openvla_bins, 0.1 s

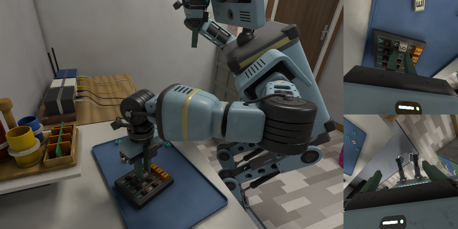R 96 -303 850, -2 88 48, 14 -47 87, 110. L -81 165 587, -2 88 47, 69 -33 65, 18. Base. Camera 467, 2 -88 -48

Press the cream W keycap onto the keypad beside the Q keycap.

128 128 128 128 128 128 255 128 130 129 128 128 128 21 128 128 128
